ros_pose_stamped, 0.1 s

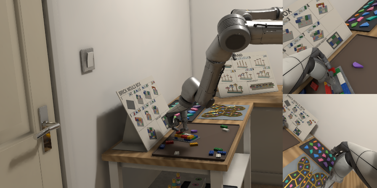R 526 -421 296, 0 0 -100, 100 0 0, 104, tips 9 -10 133, 25 112 135, 7 113 135, -11 113 131. L 710 53 32, -8 -3 -100, -92 40 6, 2, tips 18 -38 122, 19 -63 124, 7 -48 72, -11 -45 63. Camera 469 1637 528, 24 -95 -19, -97 -23 -6
right_pose: {position: {x: 0.5261, y: -0.4215, z: 0.2964}, orientation: {x: -0.707, y: -0.707, z: 0.001, w: 0.001}}
right_gripper: {position: 0.1037}
right_thumb: {thumb_x: 0.0088, thumb_y: -0.0100, thumb_z: 0.1331}
right_index: {index_x: 0.0249, index_y: 0.1123, index_z: 0.1349}
right_middle: {middle_x: 0.0065, middle_y: 0.1127, middle_z: 0.1353}
right_ring: {ring_x: -0.0114, ring_y: 0.1131, ring_z: 0.1313}
left_pose: {position: {x: 0.7097, y: 0.0534, z: 0.0320}, orientation: {x: 0.549, y: -0.835, z: -0.008, w: 0.042}}
left_gripper: {position: 0.0015}
left_thumb: {thumb_x: 0.0176, thumb_y: -0.0378, thumb_z: 0.1217}
left_index: {index_x: 0.0192, index_y: -0.0633, index_z: 0.1242}
left_middle: {middle_x: 0.0070, middle_y: -0.0477, middle_z: 0.0719}
left_ring: {ring_x: -0.0106, ring_y: -0.0448, ring_z: 0.0634}

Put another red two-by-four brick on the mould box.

right_pose: {position: {x: 0.5258, y: -0.4214, z: 0.2967}, orientation: {x: -0.707, y: -0.707, z: 0.001, w: 0.001}}
left_pose: {position: {x: 0.7099, y: 0.0559, z: 0.0275}, orientation: {x: 0.549, y: -0.835, z: -0.008, w: 0.042}}
left_gripper: {position: 0.0000}
left_thumb: {thumb_x: 0.0173, thumb_y: -0.0404, thumb_z: 0.1212}
left_index: {index_x: 0.0189, index_y: -0.0593, index_z: 0.1222}
left_ring: {ring_x: -0.0106, ring_y: -0.0448, ring_z: 0.0633}
